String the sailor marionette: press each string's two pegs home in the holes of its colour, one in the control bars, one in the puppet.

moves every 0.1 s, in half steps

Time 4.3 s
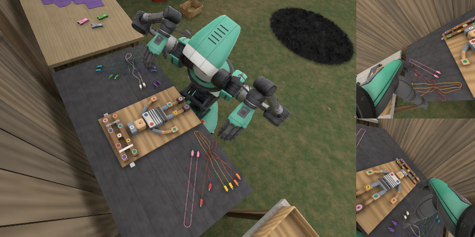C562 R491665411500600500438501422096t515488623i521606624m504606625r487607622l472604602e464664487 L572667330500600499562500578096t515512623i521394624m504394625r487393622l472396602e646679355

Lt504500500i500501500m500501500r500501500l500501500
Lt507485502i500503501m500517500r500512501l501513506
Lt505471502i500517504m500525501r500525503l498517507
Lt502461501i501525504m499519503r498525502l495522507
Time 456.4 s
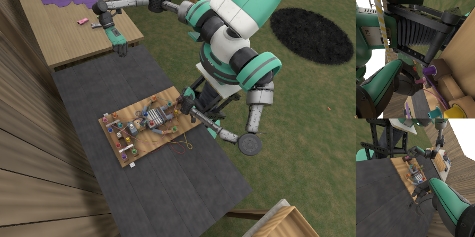C562 R440679437489598484583500444011t522531624i521563626m505550620r491533567l480534560e483643508 L531718402454570554423500436002t521467625i521443625m505457614r491467567l480466560e596670311

Lt501490498m500497503
Lt505502499i500496500
Lt505506499i498496500m499497503
Lt505505499i498496500
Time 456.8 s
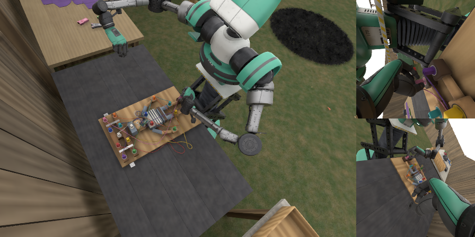C562 R440679437489598484583500444011t522531624i521563626m505550620r491533567l480534560e483643508 L531718402454570554423500436007t525470625i520438626m505457614r491467567l480466560e596670311

Lt500506500i499496500
Lt498502501i501497500
Lt497500501i501499500m500496504
Li501501499m500495504
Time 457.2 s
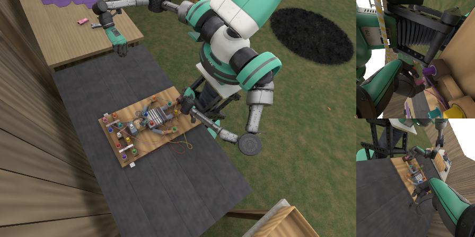C562 R440679437489598484583500444011t522531624i521563626m505550620r491533567l480534560e483643508 L531718402454570554423500436012t524473625i521435626m505457614r491467567l480466560e596670311

hold
Lm500494505
Lm500494504
hold
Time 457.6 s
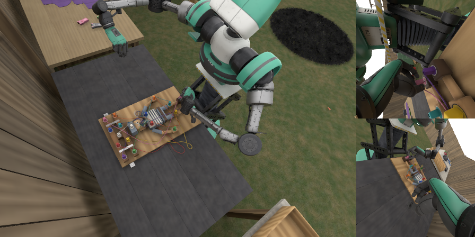C562 R440679437489598484583500444011t522531624i521563626m505550620r491533567l480534560e483643508 L531718402454570554423500436011t523472625i521436625m505456615r491467567l480466560e596670311

hold
hold
L500510500
L500512500
L502516501
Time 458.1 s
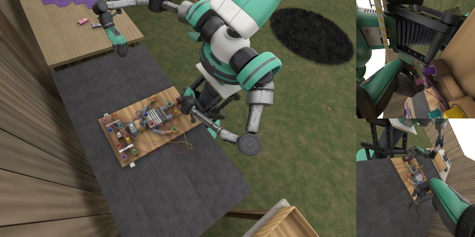C562 R440679437489598483583500444011t522531624i521563626m505550620r491533567l480534560e483643508 L531718402454570554423500436011t523472625i521436625m505456614r491467567l480466560e596670311

L500518500
L500520500
L500520500e494500501
L499522502
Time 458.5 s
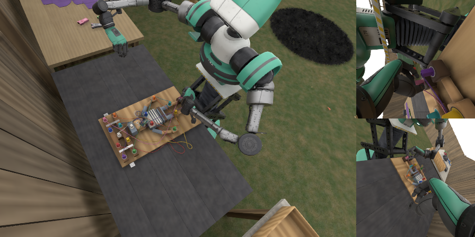C562 R440679437489598483583500444011t522531624i521563626m505550620r491533567l480534560e483643508 L531719403454570554423500436011t523472625i521436625m505456613r491467567l480466560e596670311

L496520502
hold
L498512499
L498492492
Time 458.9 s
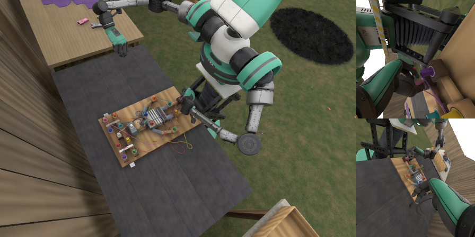C562 R440679437489598483583500444011t522531624i521563626m505550620r491533567l480534560e483643508 L531720403454570554423500436010t523472625i521436625m505458612r491467567l480466560e595670311

L497472486
L498472489
L501484496t499499499
Lt499498499
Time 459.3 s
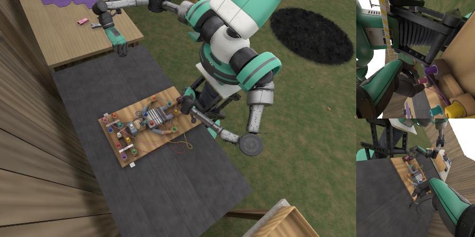C562 R439679436489598484583500444011t522531624i521563626m505550620r491533567l480534560e483643508 L531716401455571554423500436013t523472625i521436625m505451618r491467567l480466560e596669310

hold
Lt499499500
L504492493t499499500
L515474481500498500500
L522452459495494497500
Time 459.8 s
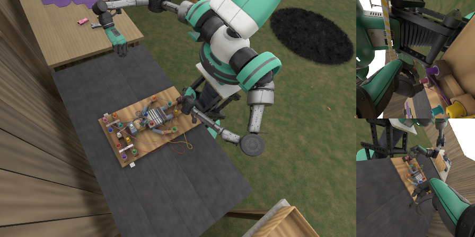C562 R439679437489598484583500444011t522531624i521563626m505550620r491533567l480534560e483643508 L532714399455571554424500435011t522470625i521436625m505451618r491467567l480466560e598667309

L524434439491484492500
L520422419487478487500
L516416407485472483500
L512420395483472482500e562426486
